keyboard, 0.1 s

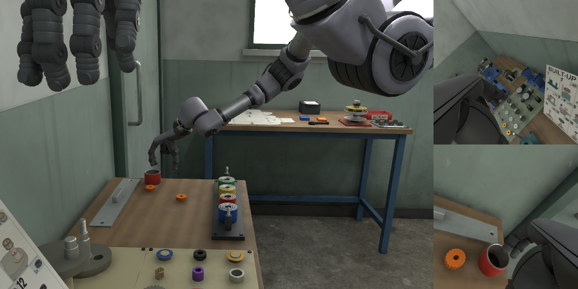R -171 410 1182, -3 100 1, -89 -3 45, 68, tips 15 5 124, 24 88 125, 5 89 125, -11 40 66, -27 38 59. L -97 19 296, 0 100 -1, 22 0 98, 96, tips 15 12 123, 26 -105 124, 5 -106 125, -16 -106 122, -40 -102 103. Base. Camera 484, 1 27 96, 100 -2 0

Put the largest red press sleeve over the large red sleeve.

R> a12 f2 w4
